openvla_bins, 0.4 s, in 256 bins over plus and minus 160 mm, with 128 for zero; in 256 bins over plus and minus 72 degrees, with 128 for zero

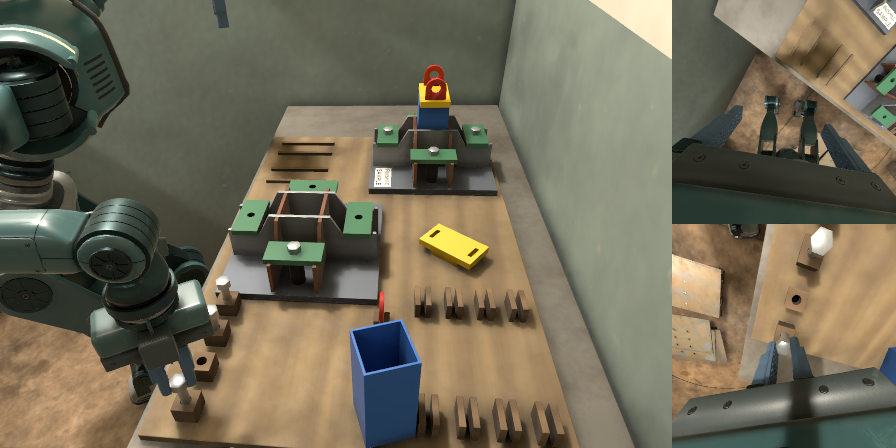R -187 182 554, 5 80 60, 91 -28 30, 18. L -236 -428 960, 5 80 60, 26 57 -78, 110. Base. Camera 549, -5 -80 -60

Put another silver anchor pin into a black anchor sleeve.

145 62 111 128 128 128 0 128 128 128 128 128 128 255 128 128 128
